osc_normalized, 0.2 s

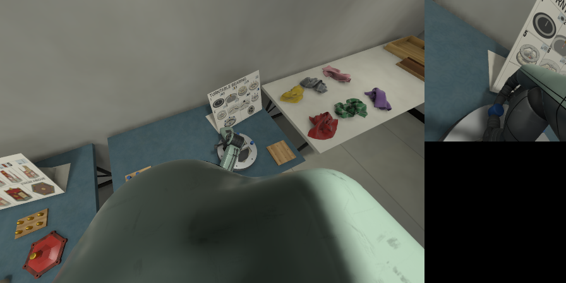R 451 -311 827, 3 -1 -100, 94 -33 3, 7, tips 23 38 128, 25 72 130, 8 54 76, -14 52 67. Base. Camera 87 -30 1678, 41 -22 -89, -47 -88 0

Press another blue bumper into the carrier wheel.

[0.003, -0.003, -0.035, 0.000, 0.000, 0.000, 1.00, -0.006, -0.013, 0.007, -0.004, 0.013, 0.008, 0.000, 0.000, 0.000, 0.000, 0.000, 0.000, 0.000, 0.000, 0.000]
